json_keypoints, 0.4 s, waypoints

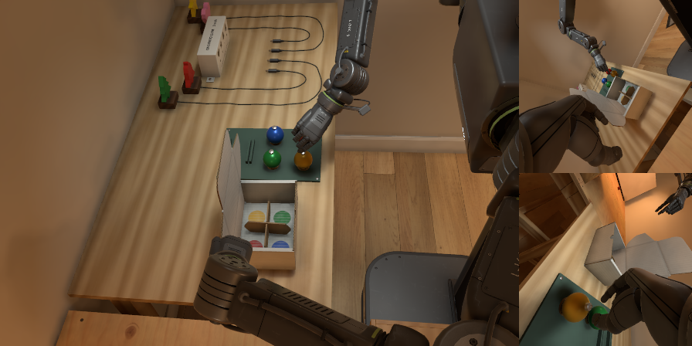R 419 -140 88, 45 -14 -88, 36 93 4, 11, tips 13 23 105, 13 55 105, 5 37 62, -8 34 55, -18 33 50. L 507 299 260, 34 -4 -94, 12 99 0, 24, tips 13 -14 104, 13 -65 105, 5 -36 62, -9 -34 56, -18 -32 50. Base. Camera 344 646 983, 15 -61 -78, -99 -12 -10
{"right": {"points": [364.6, -123.2, 193.8, 413.3, -154.3, 87.5, 424.3, -125.7, 88.6], "thumb": [12.6, 22.6, 104.6], "index": [13.0, 55.1, 105.5], "middle": [5.3, 36.5, 62.0], "ring": [-8.0, 34.2, 55.2], "little": [-18.1, 32.9, 49.7]}, "left": {"points": [466.1, 304.2, 372.9, 509.6, 321.3, 260.1, 504.1, 277.4, 260.1], "thumb": [13.1, -13.8, 104.3], "index": [13.2, -65.0, 105.5], "middle": [5.2, -36.3, 62.0], "ring": [-8.6, -33.5, 55.7], "little": [-18.1, -32.4, 49.7]}, "base": [0.0, 0.0, 0.000]}

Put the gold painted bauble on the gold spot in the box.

{"right": {"points": [365.0, -122.8, 175.3, 413.5, -154.1, 68.9, 424.6, -125.6, 70.0], "thumb": [12.5, 22.6, 104.6], "index": [12.8, 55.6, 105.5], "middle": [5.2, 36.5, 62.9], "ring": [-8.0, 34.0, 55.0], "little": [-17.8, 32.9, 50.3]}, "left": {"points": [467.3, 305.1, 372.1, 510.4, 322.5, 259.3, 505.2, 278.5, 259.2], "thumb": [13.8, -14.4, 103.9], "index": [13.7, -65.2, 105.9], "middle": [5.2, -36.3, 62.1], "ring": [-8.7, -33.5, 55.7], "little": [-17.8, -32.4, 49.7]}, "base": [0.2, 0.1, 0.000]}
